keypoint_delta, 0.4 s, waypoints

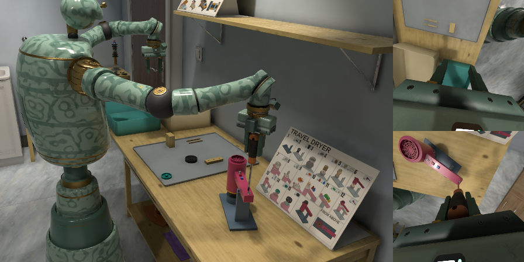R 194 474 1017, -1 100 0, 81 1 -59, 33. L -198 402 1759, 0 100 -1, -89 0 -46, 50. Base. Camera 792, 1 38 93, 100 -3 0

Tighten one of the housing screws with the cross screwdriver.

R496500503503501453498500543 L500500500 B500500500
